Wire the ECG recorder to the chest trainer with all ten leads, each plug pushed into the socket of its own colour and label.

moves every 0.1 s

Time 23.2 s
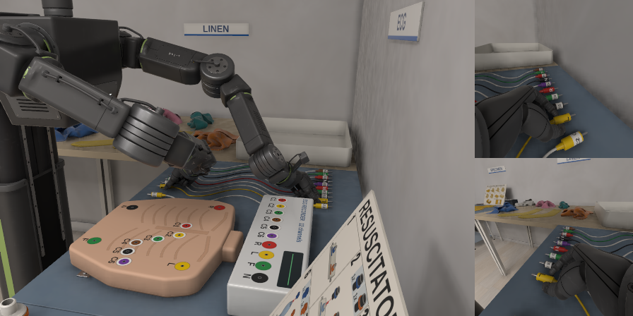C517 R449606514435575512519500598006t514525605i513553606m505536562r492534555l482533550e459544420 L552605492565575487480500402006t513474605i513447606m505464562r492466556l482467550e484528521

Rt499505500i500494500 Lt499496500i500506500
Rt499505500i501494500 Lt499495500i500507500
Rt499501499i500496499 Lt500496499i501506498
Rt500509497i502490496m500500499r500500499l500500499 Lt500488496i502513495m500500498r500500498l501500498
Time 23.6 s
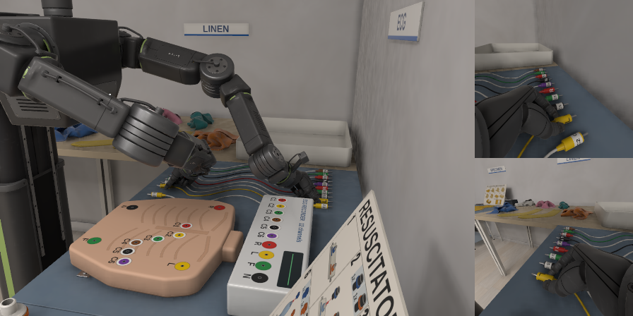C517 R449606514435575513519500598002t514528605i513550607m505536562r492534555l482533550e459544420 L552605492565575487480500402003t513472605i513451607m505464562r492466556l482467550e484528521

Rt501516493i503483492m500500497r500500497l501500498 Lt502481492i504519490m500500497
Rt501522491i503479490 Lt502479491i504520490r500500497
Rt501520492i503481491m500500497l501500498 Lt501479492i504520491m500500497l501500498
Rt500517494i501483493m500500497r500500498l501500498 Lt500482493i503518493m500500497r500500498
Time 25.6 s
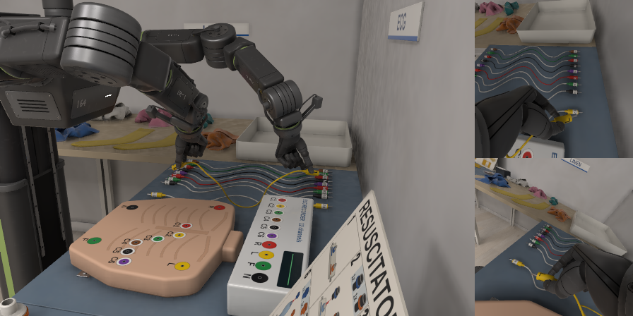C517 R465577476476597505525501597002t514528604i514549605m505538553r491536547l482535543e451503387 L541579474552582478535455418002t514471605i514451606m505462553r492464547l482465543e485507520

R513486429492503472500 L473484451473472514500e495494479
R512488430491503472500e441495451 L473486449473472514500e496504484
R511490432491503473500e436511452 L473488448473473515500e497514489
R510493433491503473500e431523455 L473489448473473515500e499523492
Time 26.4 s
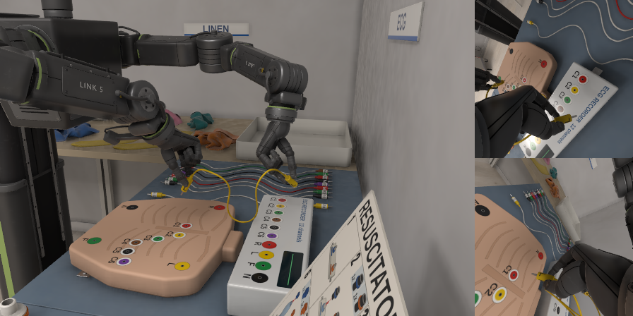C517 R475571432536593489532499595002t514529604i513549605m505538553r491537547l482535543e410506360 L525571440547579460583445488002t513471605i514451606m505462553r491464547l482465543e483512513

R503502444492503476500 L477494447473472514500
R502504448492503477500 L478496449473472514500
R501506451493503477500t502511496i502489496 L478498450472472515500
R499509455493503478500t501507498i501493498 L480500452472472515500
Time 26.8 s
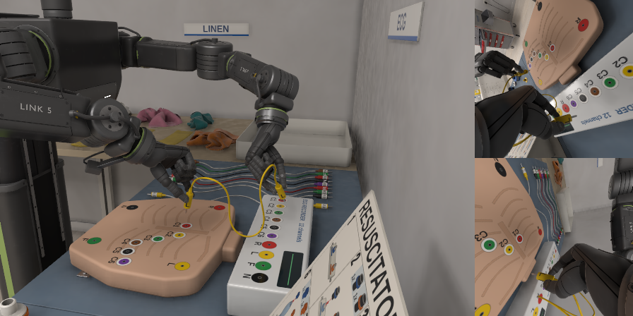C517 R477572414559579481535496594002t514529604i514549605m505538553r491537547l482535543e390513357 L518570422549573453587460529002t513471605i514451606m505462553r491464547l482465543e483518512

R497511460494503480500t501505499i501495499m500500501r500499501 L482502453472472515500
R495514467495502485500i500495499m500500502l500499501e475504503 L484506457472472514500
R494517474497501490500r500499502l500499502e485501502 L487510462473473514500
R493521481 L489516471477477512500
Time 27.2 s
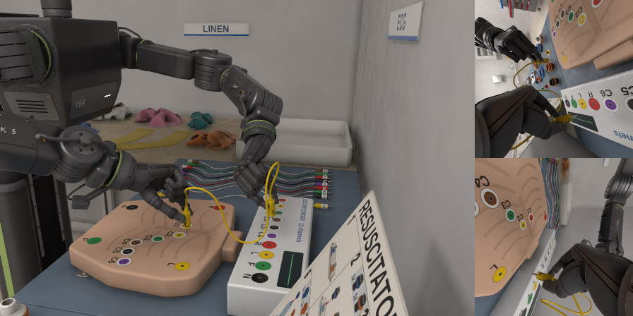C517 R477575402572565476537494593002t514528605i513549606m505537555r492535548l482534544e380516358 L514571407554566448577487562002t513471605i514451606m505462553r491464547l482465543e481525511

R493525488498500498500 L492522479482483509500
R494524494 L494524487489489506500
R497520498 L496522494494494503500
R498513501 L498515498t502490497i502510496
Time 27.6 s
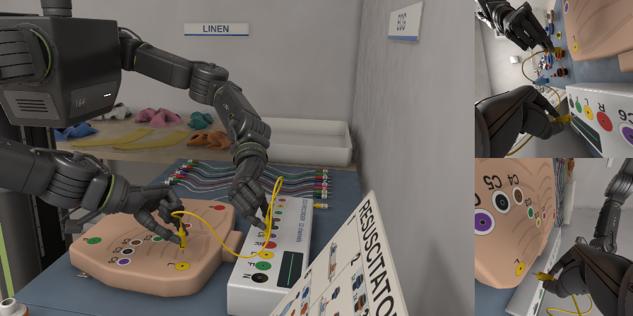C517 R476583399573564475537495593002t514528605i513549606m505538555r492535549l482534545e381516358 L512578401556563446567503574002t513471605i514451606m505462553r491464547l482465543e479533509

Lt502494498i501507498
Li500506498m500501502r500501501l500500501
Lt501494498r500501502
Lm500501503l500501502
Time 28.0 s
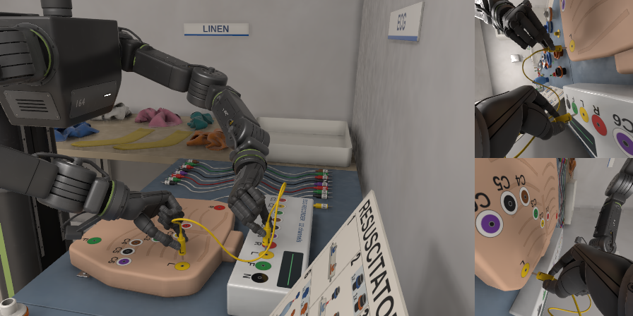C517 R475585399573564475537495593002t514528605i513549606m505538555r492535549l482534545e382516357 L512580401557562446566504575002t515472605i513451606m505463554r492465548l482465544e478534508

Lt500493498i501507498
hold
hold
R500498502 L498499502
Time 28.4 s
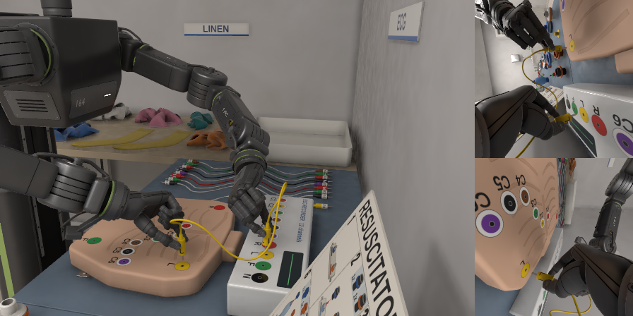C517 R475585399573564475537495593002t514528605i513549606m505538555r492535549l482534545e382516357 L512580401557562446566504575002t515472605i513451606m505463556r492465549l482466545e478534508

hold
hold
R499498501 L499498502
Lt499494499r500500501
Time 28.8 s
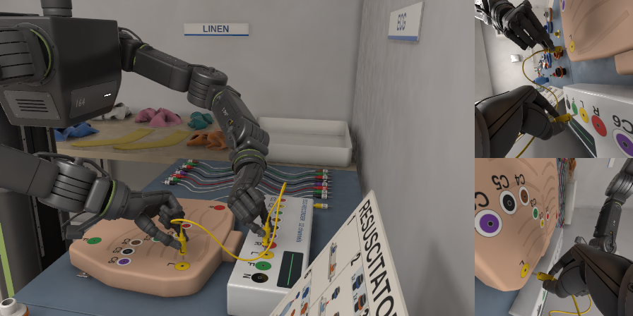C517 R476585399573564475536495593002t514528605i513549606m505538555r492535549l482534545e382516357 L512580401557562446566504575002t515472605i513451606m505463556r492465549l482466545e478534508

R499498501
Rt499505498i501494498m500499501 L499499502
hold
hold
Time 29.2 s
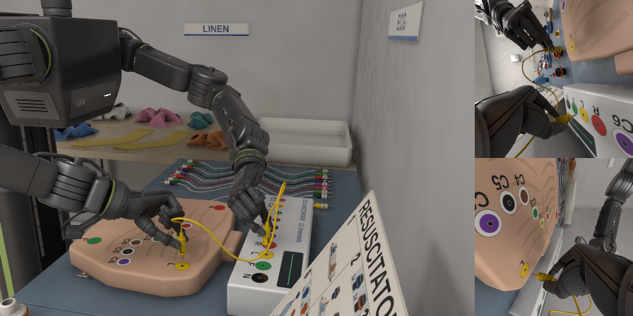C517 R476585399573564475537495593002t514528604i513549606m505537556r492535549l482534545e382516357 L512580401557562446566504575003t514472605i513451606m505463556r492465550l482466545e478534509

R499501503498500500500 L499501503501500499500
R498505505495500501500 L499504504503500497500
R498507505494500502500 L500505504504500497500e499500496
R498506504 L500505503e497505497
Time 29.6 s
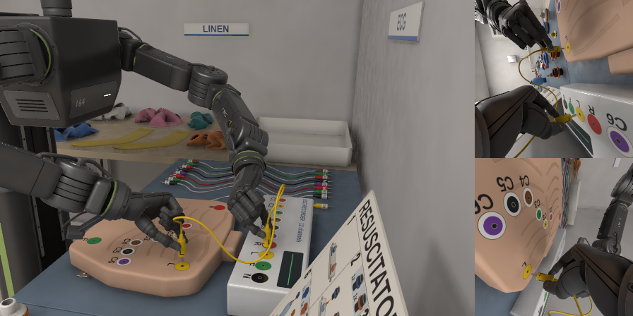C517 R475587400572563472537499593002t513528604i513549606m505537556r492535549l482534545e384515357 L512582402558563448566500575003t514472605i513451606m505463556r492465550l482466545e478534508

R498505503 L500504502
R498504502 L499504502
R499504501 L498503501
R499503501 L498502501
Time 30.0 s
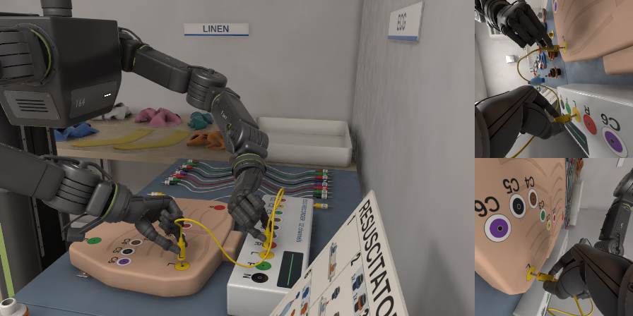C517 R475588400572564471537501593002t513528604i513549606m505537556r492535549l482534545e386515357 L512583402558563449566499575003t514472605i513451606m505463556r492465550l482466545e477535508

Re501502501 L499501501
hold
hold
hold
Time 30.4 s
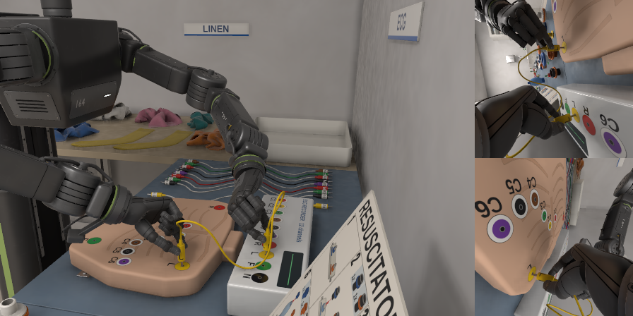C517 R475589400572564471537501593002t513528604i513549606m505537556r492535549l482534545e386516357 L513584402558563449566500575002t513472605i513451606m505463556r492465550l482466545e477536508

hold
hold
hold
R500496501
R500493501
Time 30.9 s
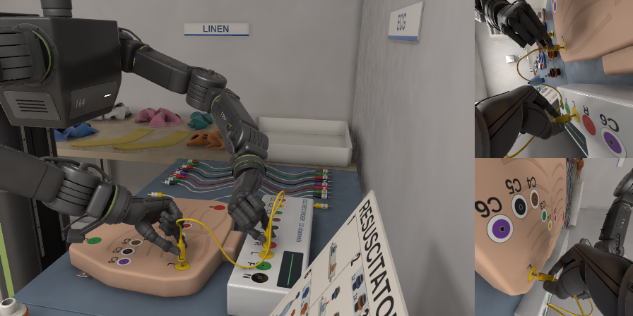C517 R475589400572564471537500593002t513528604i513549606m505537556r492535549l482534545e386516357 L513584402558563449566500575002t513472605i513451606m505463556r492465550l482466545e477536508

R499492501
R499492501
R499494501
hold
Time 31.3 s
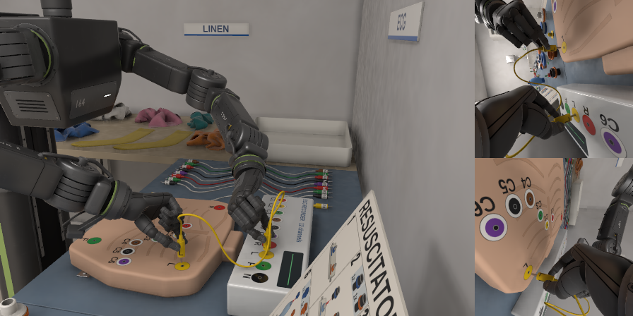C517 R475587400572564471537501593002t513528604i513549606m505537556r492535549l482534545e384516357 L513584402558563449566500575002t513472605i513451606m505463556r492465550l482466545e477536508

hold
hold
hold
R500500501502500499500t501506499
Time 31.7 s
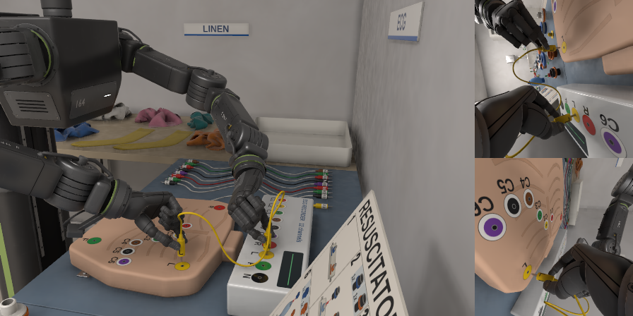C517 R475586400572564472537500593002t513528604i513549606m505537556r492535549l482534545e384516357 L513584402558563449566500575002t513472605i513451606m505463556r492465550l482466545e477536508

R500502500504500499500
R500503500 Lt501493498
R500504501503500500500
R499504501
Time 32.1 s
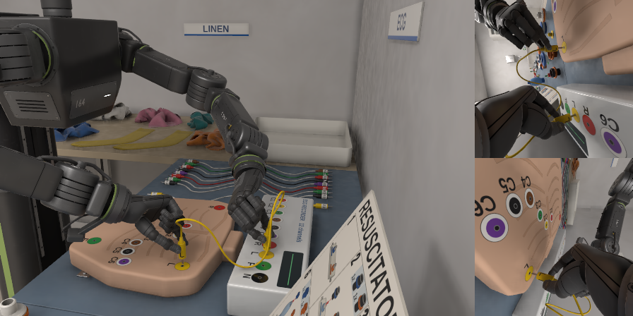C517 R475588400572564474537496593002t514528605i513549606m505537556r492535549l482534545e385516357 L513584402559563449566500575002t513472605i513451606m505463556r492465550l482466545e477536508

R499503501
R499503501
R499502501
hold
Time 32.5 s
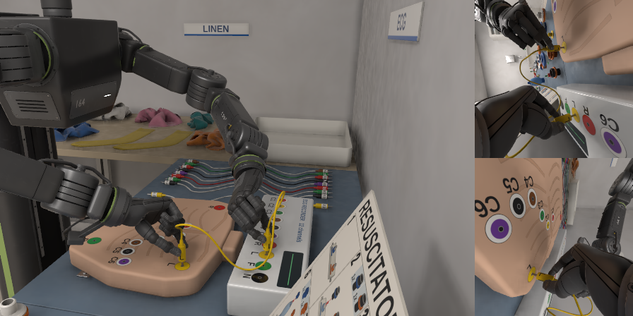C517 R475589400572564474537496593002t514528605i513549606m505537556r492535549l482534545e385516357 L513584402559563449566499575002t513472605i513451606m505463556r492465550l482466545e477536508

hold
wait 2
Rt501510497i501490497 Lt501489496i502511496
R500500501t502515495i503486494m500501499 L499500501t501484494i503516494m500500499r500500499l501499499
R500502501i503485494m500501498r500500499l501501499 L499502502m500500498r500499498
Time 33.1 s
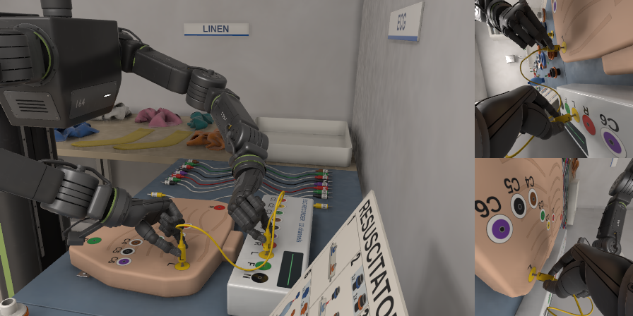C517 R475589400572564474537496593001t514528604i513549606m505537556r492535549l482534545e386516357 L513584402559563449566500575001t514471605i513451606m505463556r492465550l482466545e477536508

R500503501t502516495i503485494r500501498 L499503502l500499498
R499504501t502517494i502484494m500500498l500501498 L500505502m500499498r500499498
R499505500t502520492i502481491 L501506502t502482493i503520492
R500507499t503522490i502477489r500500499 L501507502t503479491i504523489
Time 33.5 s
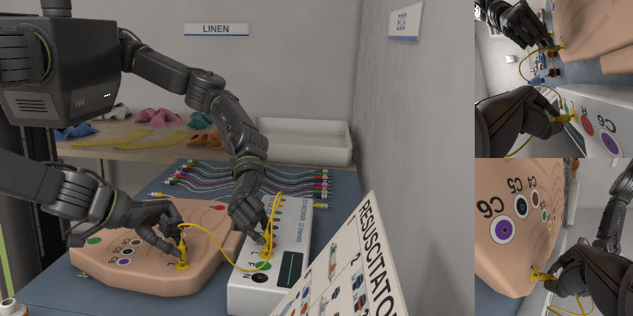C517 R475590400572564474537496593001t513530604i516549606m505537553r492536548l482535543e386516357 L513585402559562448566500575001t513470604i513451606m505462553r492464548l482465543e477537508

R500506499t505525488i503474486 L501507502t504476489i505526487
R500504499t505522491i503477489 L500505501t504473487i506528485
Rt506524489i504474487 Lt504471486i506530483
Rt506527487i506472485 Lt504470484i507532481
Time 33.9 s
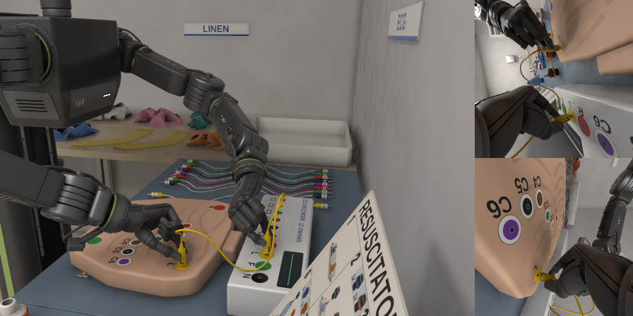C517 R475591399572564474537496593001t512530604i513549605m505537553r492536547l481535543e387517357 L513586402559562448566500575001t513470604i513451606m505462553r492464547l482465543e476538507

Rt507530484i507470482 Lt505470484
hold
Ri507469482
Rt507529485
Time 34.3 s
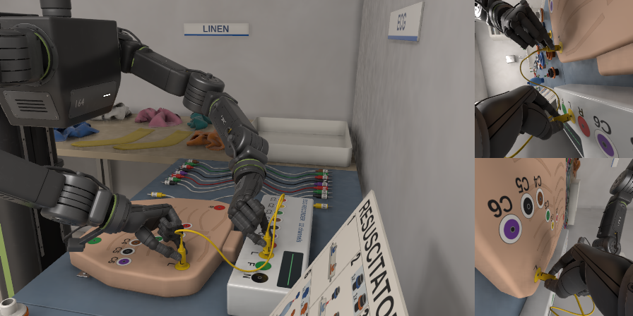C517 R475592399572564474537496593000t512530604i513549606m505537553r492536547l481535543e387517357 L513586402559562448566500575000t513470604i513451606m505462553r492464547l482465543e476538507

hold
hold
hold
R501501502 L501503502
Rt507533482i508466479 Lt506467482i508535478
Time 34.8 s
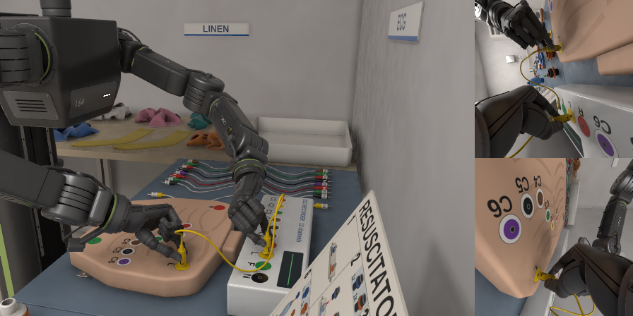C517 R475592399572564474537496593000t513530604i513549605m505537553r492536547l481535543e387517357 L513586402559562448566500575000t513470604i513451606m505462553r492464547l482465543e476538507

R501502502t507533481i508466478 L501505502t506466481i508536477m500500499
R501503501 L501506502t506466480
R500503501 L501507503
R500503500 L501508503
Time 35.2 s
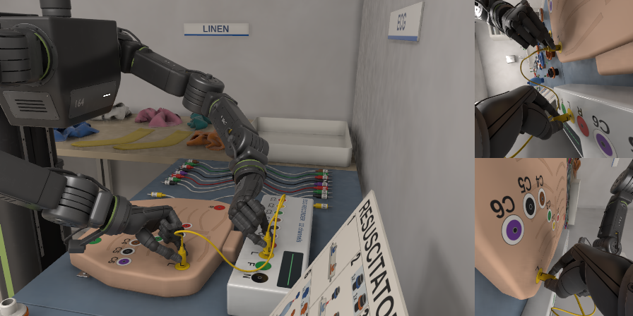C517 R475593400572564474537496593000t513530604i513549605m505537553r492536547l481535543e388517357 L513586402559562448566500575000t512469604i513451606m505462552r492464547l482465543e476539507

R501504500e500503501 L501508502
R501505500e500504500 L501509502
Rt508533481i508465478 Lt508468481
hold
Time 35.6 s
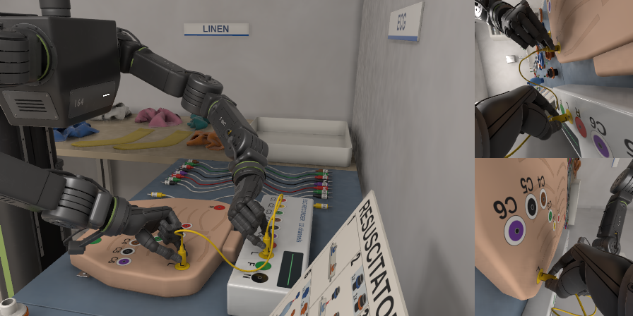C517 R475593400572564474537496593000t512531604i513549606m505537553r492536547l481535543e388518357 L513587403559562448566500575000t510468603i513450606m505462552r492464547l482465543e475539507

hold
hold
L501503501t507476488i506530484
L500499501t503491497i502511496
Rt510533481 L499497500t500501500i500499500
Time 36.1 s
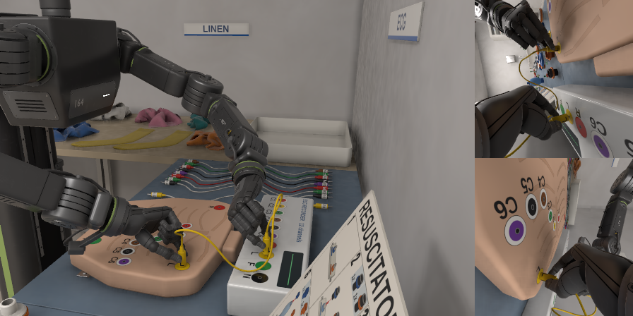C517 R475593400572564474537496593000t511531604i513549606m505537553r492536547l481535543e388518357 L513587403559562448566500575000t511468603i513449606m505462552r492464547l482465543e476539507

L499495498i500499500
L499492498t500501500i500499500
L499489498t500501500i500498500
L499489499t500504499i499495499m500500501r500501501l500500501
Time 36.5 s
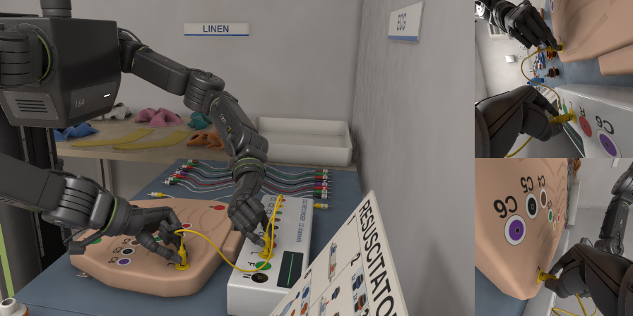C517 R475593399572564474536496593000t512531604i513549606m505537553r492536547l481535543e388518357 L513585402559563449566500575004t511471604i513447606m505462552r492464547l482465543e477537507

L499491500t501505500i500497499m500500502r500501504l500500502
Li500499499m500501506r500501503l501502504
L500496501t502502501m500503506r500502504l501503504
Li500501500m500501506r500502503l501501504
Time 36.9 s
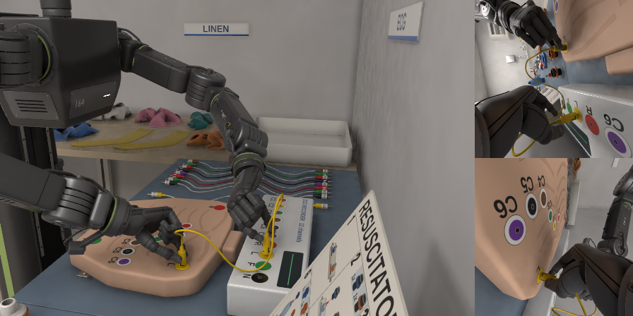C517 R475593400572564474536496593000t512531604i513549606m505537553r492536547l481535543e388518357 L512582402559563449566499575009t512476604i513445605m505463557r492465551l482467547e477535507

Lm500499503r500501503l500500503
Lm500499503
Lr500500502
Ll500500501
L500500500m500500501
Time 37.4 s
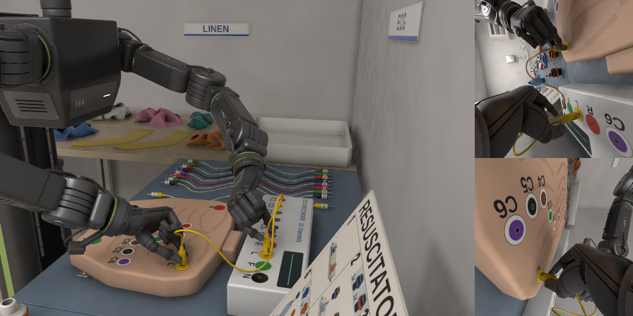C517 R475593399572564474536496593000t512531604i513549606m505537553r492536547l481535543e388518357 L512582402559563449566499575009t513476604i513445605m506463562r492467555l482467550e477535508

L501501500
hold
hold
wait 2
Rt511533481i509465478 Lt500496500i500505500
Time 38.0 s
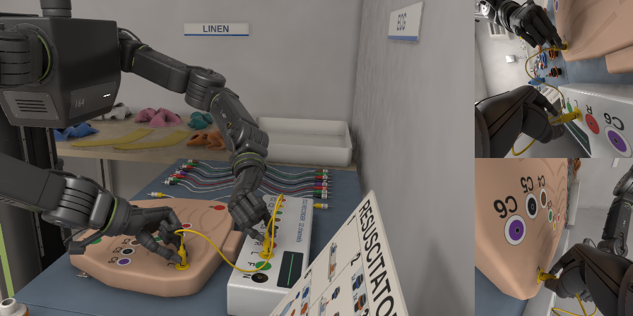C517 R475593399572564474536496593000t512531604i513549606m505537553r492536547l481535543e388518357 L513582402559563449566500575009t513476604i513445605m506463562r492467555l482467550e477536507

L499500500
Li500505500
Lt500496500i501506500
L500500500i501505500
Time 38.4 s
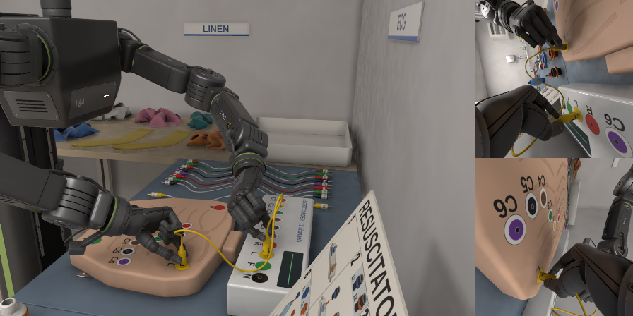C517 R475593399572564474536496593000t514531604i513549606m505537553r492536547l481535543e388518357 L512583402559563449566500575002t513472604i513451606m506463562r492467555l482467550e477535507

Lt500497500i501506500
Lt500501500
Lt501495498i501507497m500500499l500500499
Lt501490496i502510495m500500497r500500498l501500498
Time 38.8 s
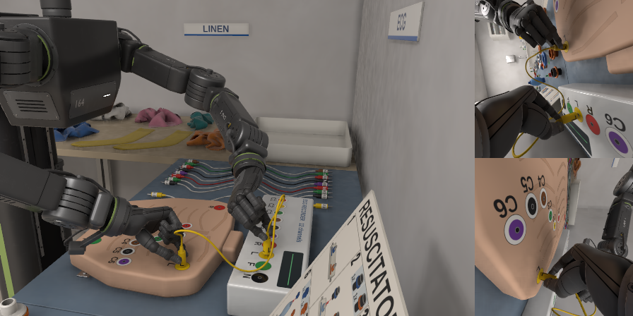C517 R475593399572564474536496593000t514531604i513549606m505537553r492536547l481535543e388518357 L512582401559563449566500575000t513471604i514455606m506463562r492467555l482467550e477536507

hold
L500501501t501489497i502510496m500500497r500500497l501500498
Lt501492498i501508497m500500497l500500498
L500502501t500492498r500500498l500500498
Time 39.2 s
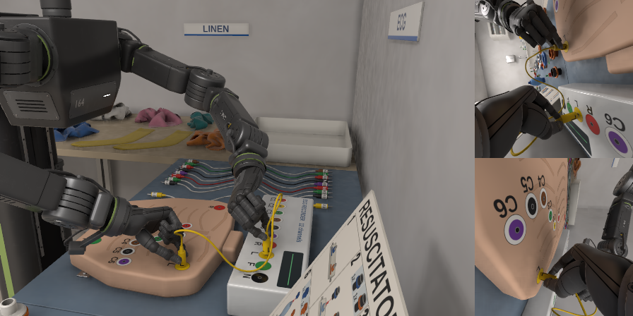C517 R475593400572564474536496593000t514530604i513549606m505537553r492536547l481535543e388518357 L513583402559563449566500575000t513469604i514455605m506463558r492467552l482467547e477536507

L501503501t501491497i501510496m500500497r500500498l500500498
Lt501489497i502512496r500500498
Lt501487496i502514495m500500498r500500498l500499498
Lt502485495i503516494m500500498r500499498
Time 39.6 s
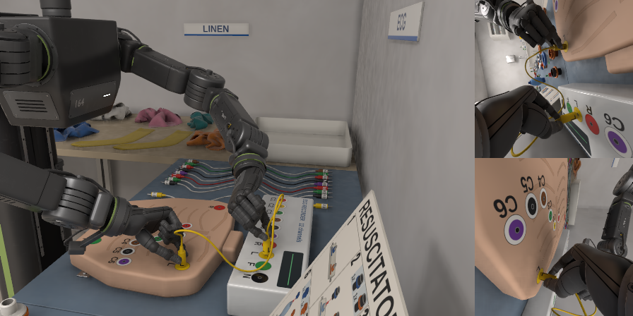C517 R475593400572564474536496593000t514530604i513549606m505537553r492536547l481535543e388518357 L513583402559563448566500575000t512469604i514455606m506463555r492467550l482466545e477536507

Lt502484494i503518492l500499498
Lt503483493i504519491m500499498
Lr500499499
L501503502l500499499
L502504502
L502506502
L503508502r499499499
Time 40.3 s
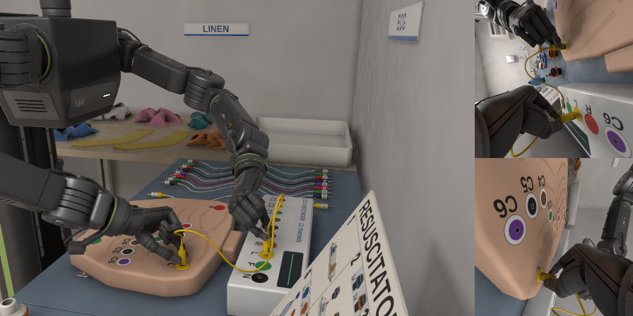C517 R475593400572564474536496593000t514531604i513549606m505537553r492536547l481535543e388518357 L513583402559562448566500575000t512468604i514455606m506462553r492465548l482465543e477536507

L503509502
L503511502
L503512502
L502509502
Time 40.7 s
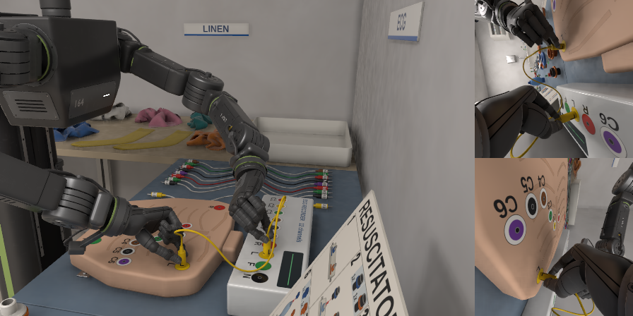C517 R475593400573564474536496593000t514531604i513549606m505537553r492536547l481535543e388518357 L513584402559562448566500575000t512468604i514455606m506462553r491465547l482465543e476538506

hold
hold
R500501501t506526487i506472485 L501504501t503484494i504519492r500499500
R500499501t502509497i502490496 L500500500t502491496i502511495m500500502r500500501l500500501
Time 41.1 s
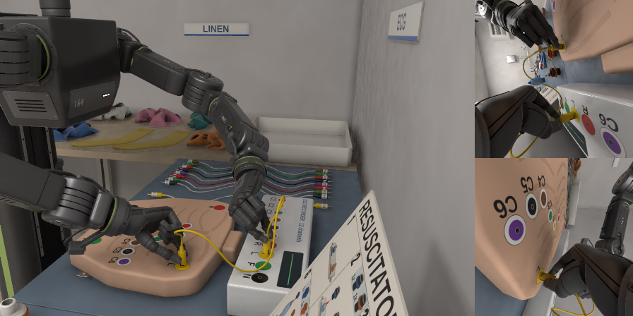C517 R475593400573564474536496593000t514530604i513549606m505537553r492536547l481535543e388518357 L513584402559562448566500575000t512468604i514454606m506462553r491464547l482465543e476538506

R500499501t500499500i500501500 Lt501504500i500496499m500501506r500501503l500501502
R499498501t500499500i500501500 L500500501t501513501i499485500m500501505r500502506l501502506
R496495503t501499500i500502500 L498497506t501515501i499483500m500501507r500501504l500502504
R494489505t501498500i500502500 L496492513t500513501i499484500
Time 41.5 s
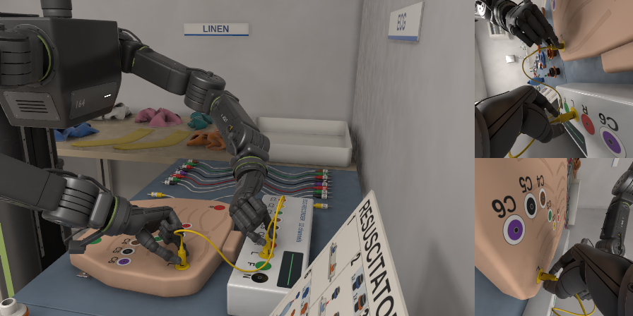C517 R475593399572565474537496593003t514528604i513551606m505537553r492536547l481535543e387518357 L513584402558563449566500575012t513478604i513443605m506463559r491466552l482467547e477537507

R495478510t500495500i499505500m500500501r500499501l500500501 L497485526501502499500t500506500i500494500r500500502l500500501
R499468515t499489500i499510500m500498503r500499504l500500502 L503480539503504498500t500501500i500499500l501500501e518484539
R505462522500500502500m500499506r500499503l501498504 L510479553510510495500i500502500e518484543
R510460529501499504500t499494500m500500504r500499506l501497504 L517480561516517492500r500500502l500500501e515483542
